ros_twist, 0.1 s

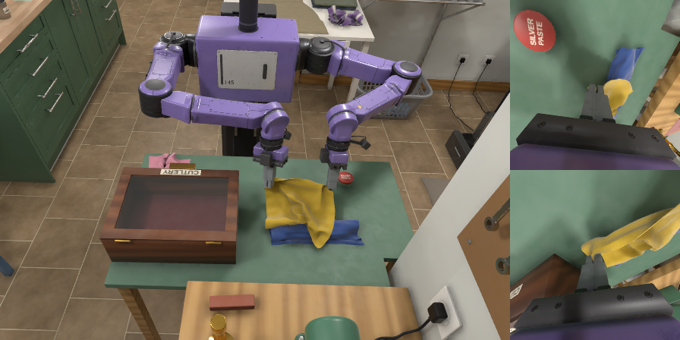R 476 80 93, 34 1 -94, 39 91 15, 2. L 474 276 93, 34 0 -94, 94 0 34, 2. Base. Camera 1200 9 931, -68 2 -73, -1 100 4

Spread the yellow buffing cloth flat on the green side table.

right_twist: {linear: {x: -0.125, y: 0.003, z: -0.079}, angular: {x: -0.01, y: 0.31, z: -0.01}}
right_gripper: {position: 0.004}
left_twist: {linear: {x: -0.122, y: 0.001, z: -0.078}, angular: {x: 0.02, y: 0.33, z: 0.00}}
left_gripper: {position: 0.004}
cmd_vel: {linear: {x: 0.000, y: 0.000}, angular: {z: 0.00}}
